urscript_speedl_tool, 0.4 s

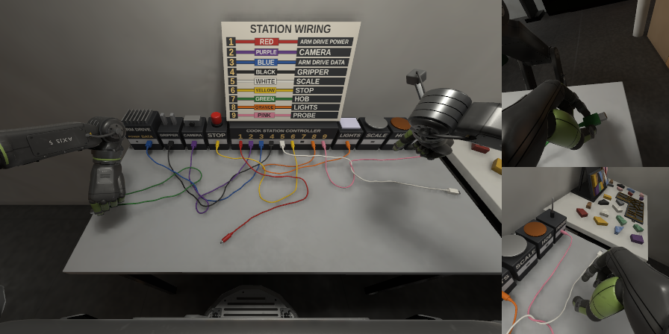R 423 389 380, -3 94 34, 100 0 8, 16, tips 15 25 124, 15 68 125, 6 44 74, -10 40 66, -21 39 59. L -419 509 261, -39 91 -13, -34 -1 94, 5, tips 15 -33 124, 16 -61 125, 6 -44 63, -10 -42 57, -22 -42 51. Base. Head 0 51. Camera 1414, 0 78 62, 100 0 0

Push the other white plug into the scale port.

speedl(in_tool([0.000, 0.001, 0.001, 0.00, 0.00, 0.00]), a=5) # right
rq_move(212) # right
set_thumb([0.000, 0.000, 0.000]) # right
set_index([0.000, 0.000, 0.000]) # right
set_middle([0.000, 0.000, 0.000]) # right
set_ring([0.000, 0.000, 0.000]) # right
set_little([0.000, 0.000, 0.000]) # right
speedl(in_tool([-0.141, 0.002, -0.125, -0.45, 0.00, 0.95]), a=5) # left
rq_move(255) # left
set_thumb([0.000, -0.001, -0.001]) # left
set_index([-0.001, 0.002, 0.000]) # left
set_middle([0.000, -0.002, -0.002]) # left
set_ring([-0.002, -0.003, -0.003]) # left
set_little([0.000, 0.000, 0.000]) # left
set_base([0.000, 0.000, 0.000])
set_head([0.00, 0.00])
